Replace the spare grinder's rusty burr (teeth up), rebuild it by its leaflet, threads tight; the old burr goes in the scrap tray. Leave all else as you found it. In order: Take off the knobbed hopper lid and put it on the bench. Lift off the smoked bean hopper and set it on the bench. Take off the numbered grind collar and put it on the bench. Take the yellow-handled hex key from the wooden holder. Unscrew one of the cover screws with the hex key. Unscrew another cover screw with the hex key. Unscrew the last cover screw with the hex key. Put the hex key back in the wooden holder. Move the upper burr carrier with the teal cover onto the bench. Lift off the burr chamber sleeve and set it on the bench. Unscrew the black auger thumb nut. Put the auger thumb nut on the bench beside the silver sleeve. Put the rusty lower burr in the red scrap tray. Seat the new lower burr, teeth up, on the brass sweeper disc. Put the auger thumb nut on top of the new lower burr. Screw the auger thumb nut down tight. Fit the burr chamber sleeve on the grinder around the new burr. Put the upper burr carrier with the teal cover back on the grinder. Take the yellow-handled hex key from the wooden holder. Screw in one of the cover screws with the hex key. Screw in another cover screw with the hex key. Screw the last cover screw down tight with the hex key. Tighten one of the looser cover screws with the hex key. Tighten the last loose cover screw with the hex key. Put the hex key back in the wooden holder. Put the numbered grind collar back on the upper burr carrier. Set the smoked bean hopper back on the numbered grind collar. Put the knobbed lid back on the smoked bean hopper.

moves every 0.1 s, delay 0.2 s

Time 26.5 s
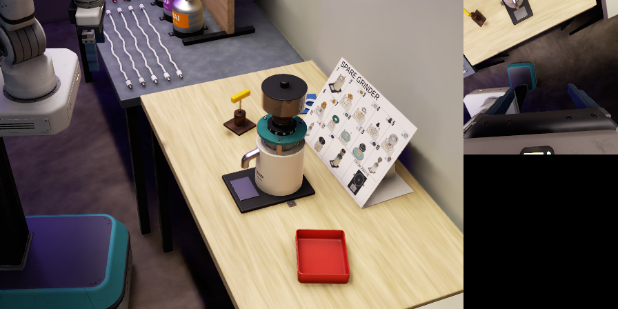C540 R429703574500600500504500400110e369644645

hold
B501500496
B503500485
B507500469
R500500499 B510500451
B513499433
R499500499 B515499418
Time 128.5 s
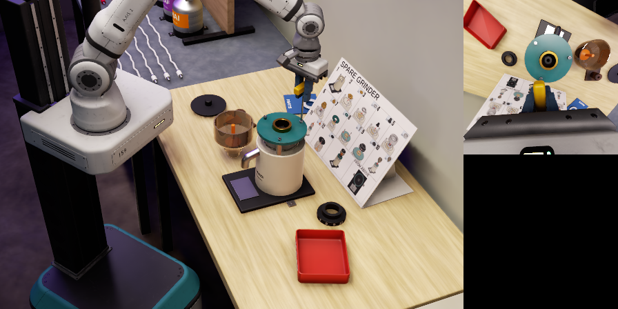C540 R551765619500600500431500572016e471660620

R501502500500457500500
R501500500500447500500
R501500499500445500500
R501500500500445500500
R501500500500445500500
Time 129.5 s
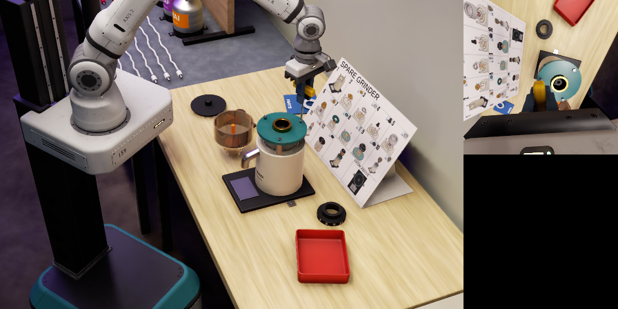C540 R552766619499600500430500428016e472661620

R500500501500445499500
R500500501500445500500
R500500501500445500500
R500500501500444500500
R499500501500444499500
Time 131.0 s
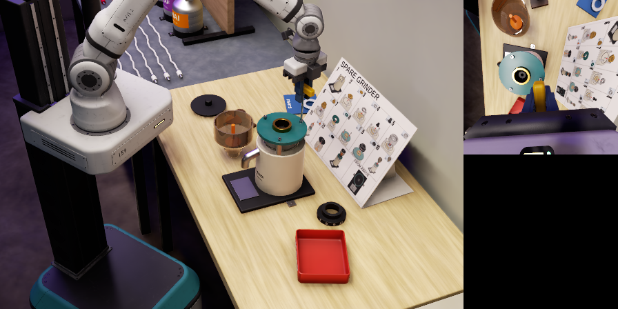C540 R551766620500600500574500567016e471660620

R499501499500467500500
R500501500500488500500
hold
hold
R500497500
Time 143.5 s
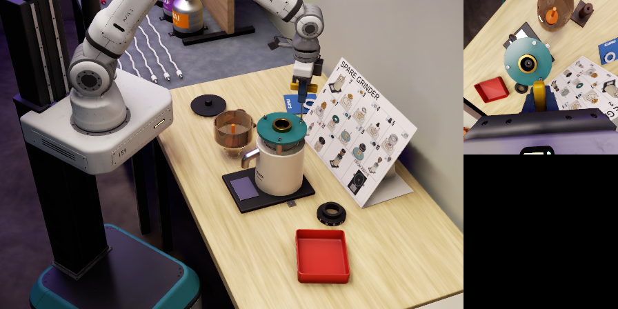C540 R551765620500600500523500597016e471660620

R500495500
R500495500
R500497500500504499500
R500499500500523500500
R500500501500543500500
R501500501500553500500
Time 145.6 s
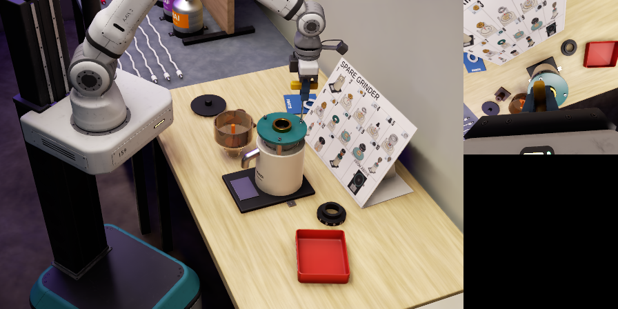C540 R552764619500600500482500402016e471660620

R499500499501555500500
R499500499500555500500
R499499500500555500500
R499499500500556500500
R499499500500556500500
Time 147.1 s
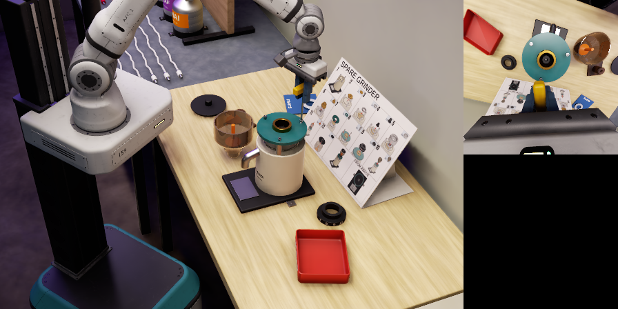C540 R551765619499600500434500575016e471660620

R500500500500476500500
R500500499500475500500
R500500499500475500500
R500500500500476500500
R501500500500477500500
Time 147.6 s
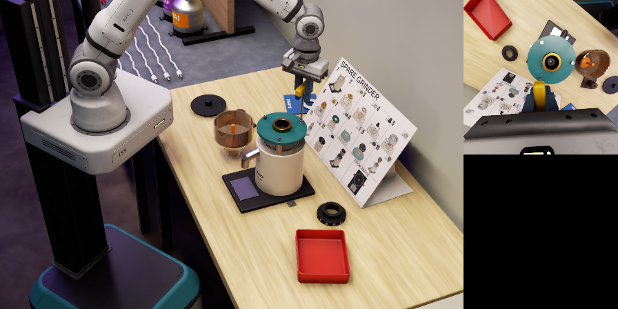C540 R551765619500600500413500550016e471660620

R501500500500476500500
R500500500500476500500
R500500500500476499500
R500500500500476499500
R501500500500476500500
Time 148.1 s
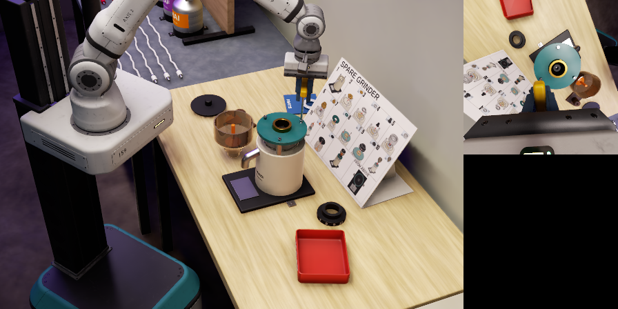C540 R552765619500600500400500503016e471660620

R501500500500476500500
R501500500500474500500
R501500500500464500500
R501501500500452500500
R501501501500446499500
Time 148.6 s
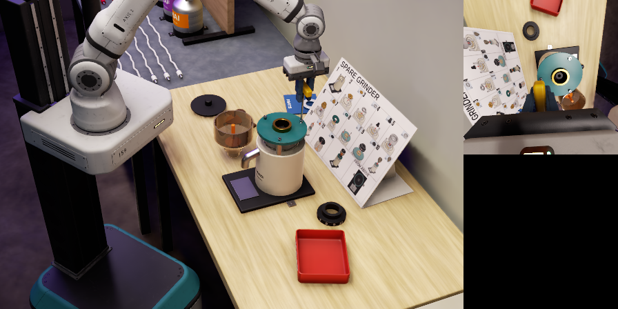C540 R552765619499600501410500456016e472661620

R501501501499445499500
R501501501499445500500
R500501501500445500500
R500501501500445499500
R500501501500445499500
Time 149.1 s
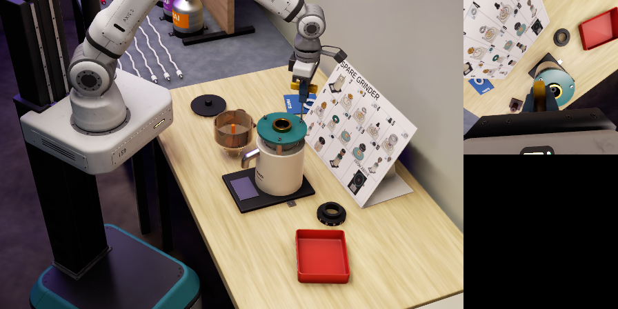C540 R552765620499600500477500403016e472661620

R500501501500445500500
R500501501500445500500
R499501501500445500500
R499501501500445499500
R499501500500445500500
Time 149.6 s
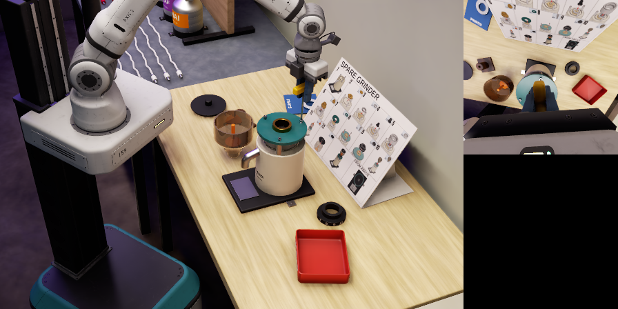C540 R552765620499600500578501437016e472661620

R499501500500445500500
R499501500500446500500
R499501500500446499500
R499501500500445499500
R499501500500445500500
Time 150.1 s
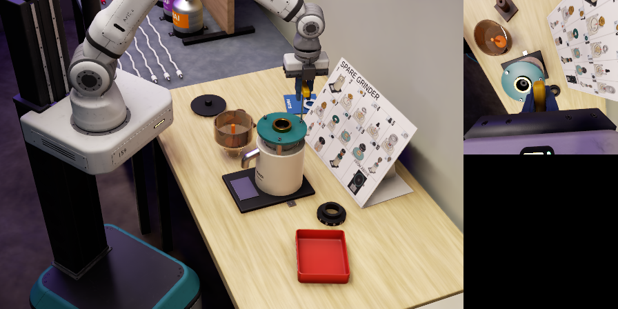C540 R552765620499600500597501523016e472660620

R499501499500445500500
R500501499500448500500
R500501499500467500500
hold
hold
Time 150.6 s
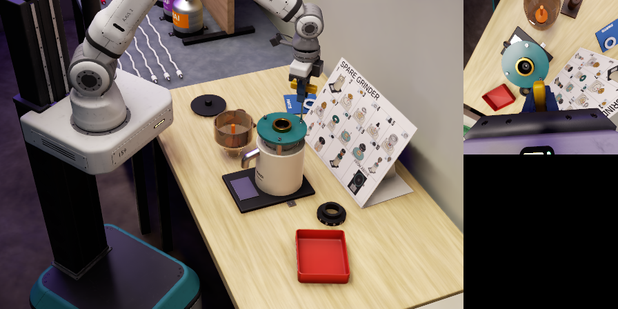C540 R551765620500600500527500596016e471660620

hold
R500500500
R500498500
R500496500
R499493500500502500500
R498493498500515500500
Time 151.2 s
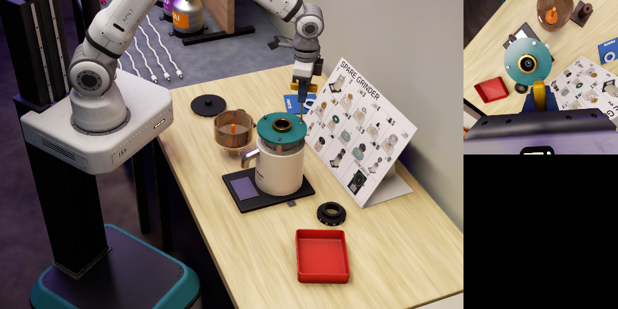C540 R551765620499600500524500597016e471660620

R497495497499530499500
R496497495499542499500
R496498495500550500500
R495500494501554500500
R495501493501554500500
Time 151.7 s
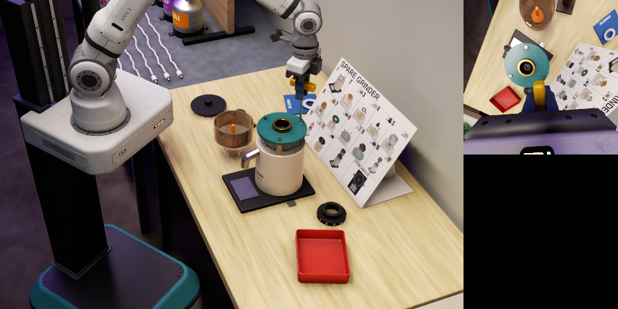C540 R550762618500600500566500575016e469658620

R494500493500554500500
R495499494500555500500
R495499495500555500500
R495500494500554500500
R494500494500554500500
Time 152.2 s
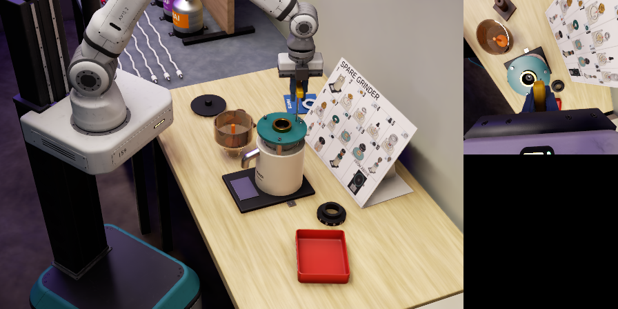C540 R547763615500600500599500484016e467657618

R495500494501555500500
R495499494501555500500
R495499494500554500500
R495500494500554500500
R495500494500555500500
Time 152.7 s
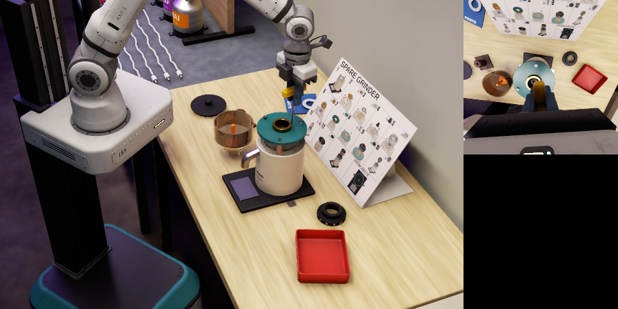C540 R544762612500600500539500408016e465656617

R495499494501555500500
R495499494501554500500
R494500494500554500500
R494500494500555500500
R495500494500555500500
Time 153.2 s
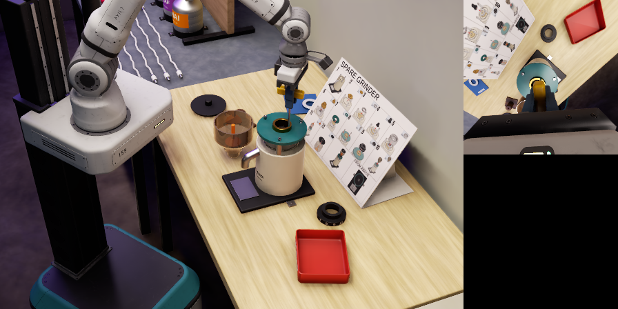C540 R542762608500600500443500418016e463655616

R495500494500554500500
R495500494500554500500
R495499494500555500500
R495499494500555500500
R495500494500554499500
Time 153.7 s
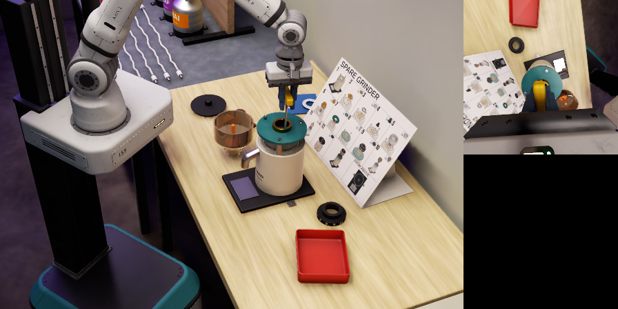C540 R539763605500600500400500494016e462654615

R495500494500554499500
R495499494500555500500
R495500494500554500500
R495501494500550500500
R496503496500535500500
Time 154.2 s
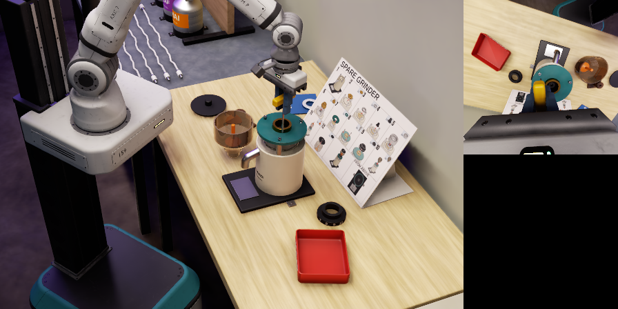C540 R537762602500600500442500582016e460653614

R498506498500519500500
R500505500500508500500
hold
hold
hold
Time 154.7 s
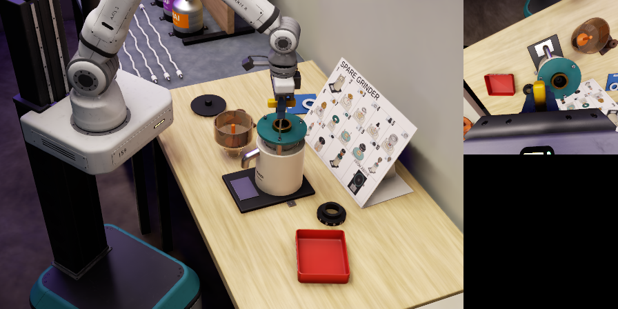C540 R535764600500600500494500600016e460654613

hold
R499501500
R499502500
R500505500
R500506500
R500505500
hold
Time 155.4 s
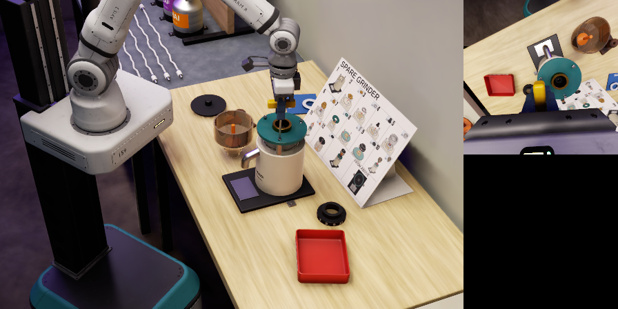C540 R535766600500600500494500600016e460654613

hold
R500503500500477500500
R500503500500454500500
R500503499500445500500
R501503499500444500500
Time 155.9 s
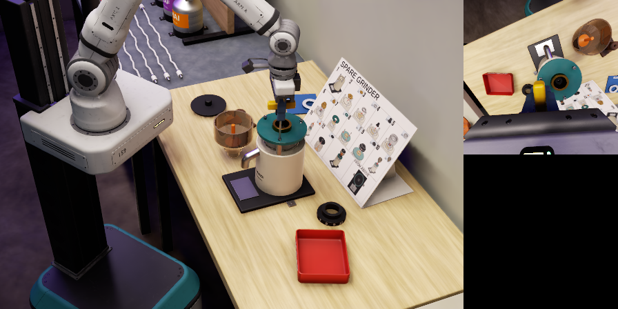C540 R535766600500600500482500598016e460654613

R501503499500443500500
R501503500500443500500
R501501500499443500500
R501501500499443500500
R501501500500443500500
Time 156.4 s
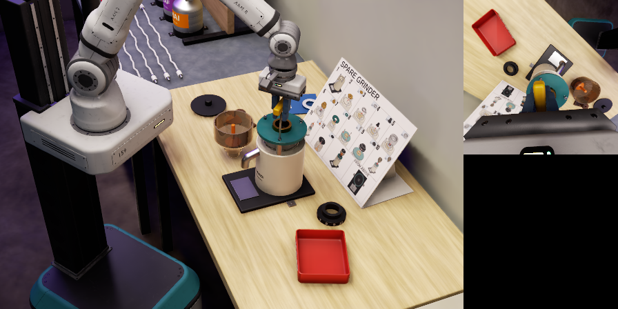C540 R536766600500600500406500535016e461654613

R501501500500444501500
R501501501500444500500
R501501501499443500500
R501501501500443500500
R501501501500444500500
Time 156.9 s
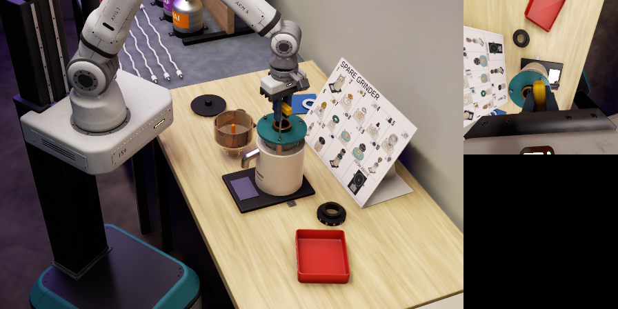C540 R536766600500600500423500437016e461654613

R500501502500444500500
R500501502499443500500
R500501502500443500500
R500501501500444500500
R499501501500444500500
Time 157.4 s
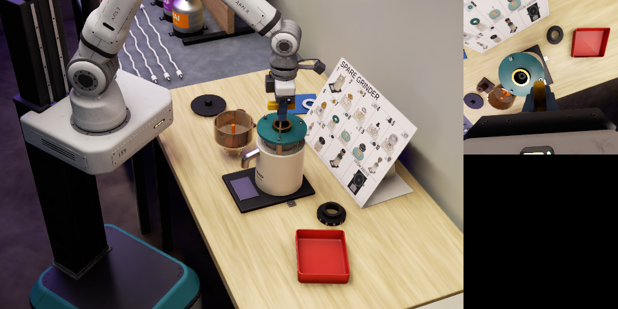C540 R536766601500600499526499403016e461654613

R499501501500443500500
R499501501500443500500
R499501501500444500500
R499501501500444500500
R499501501500443500500
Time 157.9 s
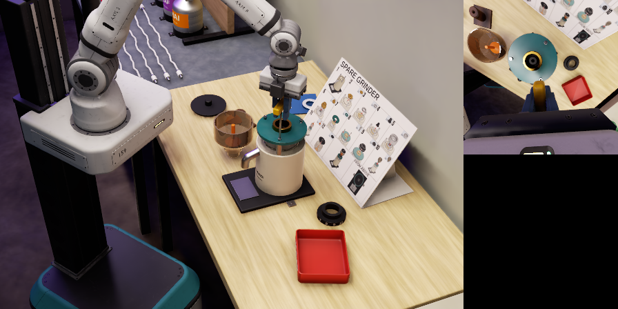C540 R536766601500600500596500473016e461654613

R499501500500443500500
R499501500500444500500
R499501500500444500500
R499501500500447500500
R500501500500466500500
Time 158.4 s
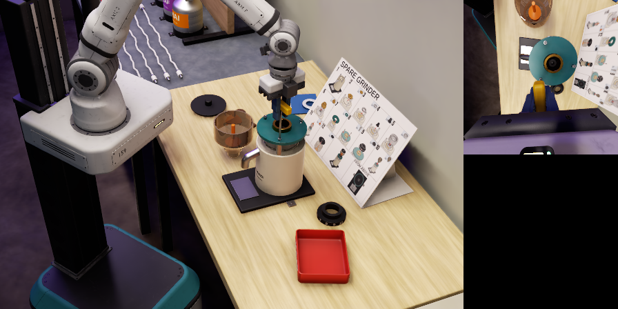C540 R535766601500600500579500562016e461654613

hold
hold
hold
R500498500
R500495500500504500500
R500495501500523500500
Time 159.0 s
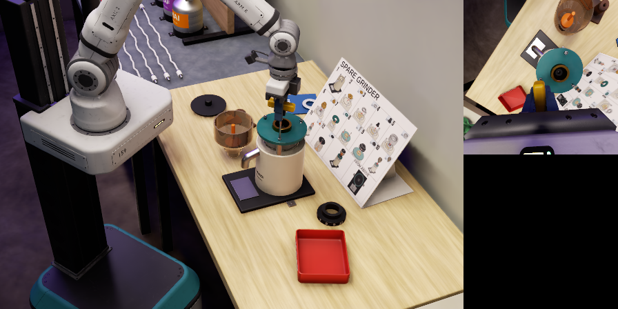C540 R535766601500600500539500592016e460654613

R500497501500543500500
R501499501500553500500
R501500500500555500500
R501500500500555499500
R501500500500555499500
